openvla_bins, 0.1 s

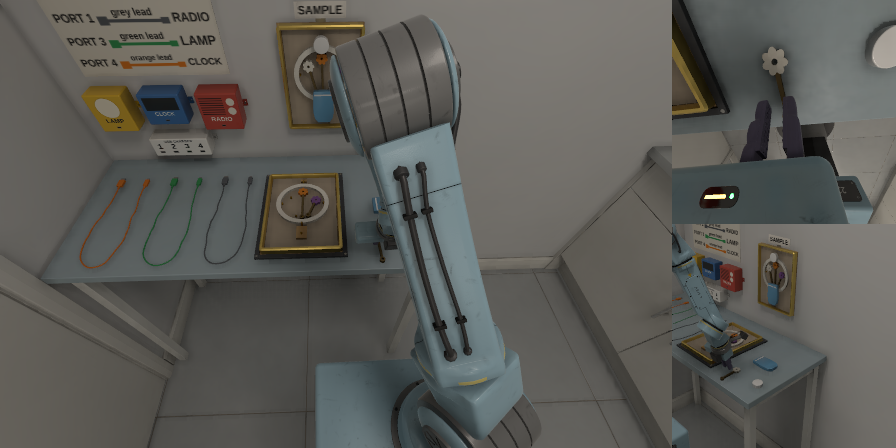R 118 39 763, -3 35 94, 100 -8 6, 15. Camera 670, 0 -62 -78

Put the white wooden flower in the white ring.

128 128 128 128 128 128 53
